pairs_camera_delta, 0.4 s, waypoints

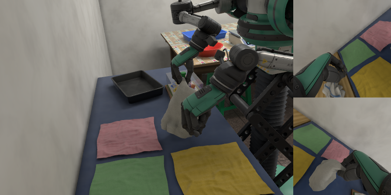R 137 -53 931, 11 90 43, -99 12 2, 0, tips 16 36 125, 22 50 126, 4 48 126, -12 47 122, -27 48 110. L 133 86 660, 11 88 45, 99 -13 1, 0, tips 15 -42 124, 24 -50 125, 6 -50 125, -10 -42 60, -22 -41 55. Base. Camera 608, -11 -89 -44

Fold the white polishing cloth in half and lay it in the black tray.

R: position x=+19 y=+6 z=+35 rotation rx=+0.1 ry=+0.0 rz=-0.1 thumb thumb_x=+1 thumb_y=+12 thumb_z=-4 index index_x=-1 index_y=-7 index_z=-3 middle middle_x=+1 middle_y=-4 middle_z=-3 ring ring_x=+0 ring_y=+1 ring_z=+0 little little_x=+0 little_y=+0 little_z=+0 | L: position x=+0 y=+0 z=+0 thumb thumb_x=+0 thumb_y=-2 thumb_z=-1 index index_x=+0 index_y=+1 index_z=+0 middle middle_x=+0 middle_y=+1 middle_z=-1 ring ring_x=+0 ring_y=+0 ring_z=+0 little little_x=+0 little_y=+0 little_z=+0 | base forward=+0 left=+0 turn_left=+0.0
